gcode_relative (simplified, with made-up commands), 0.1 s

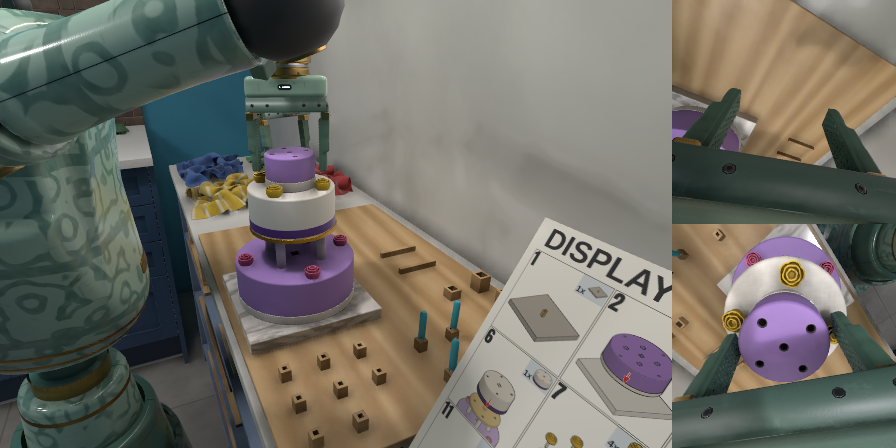R 389 -105 255, -3 -9 -99, -94 34 0, 87. L 452 195 193, 5 -18 -98, 94 34 -1, 80. Base. Camera 256 -721 431, 29 87 -40, 95 -32 -1

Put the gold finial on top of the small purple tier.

T1 G91 G1 X0.3 Y0.0 Z8.4
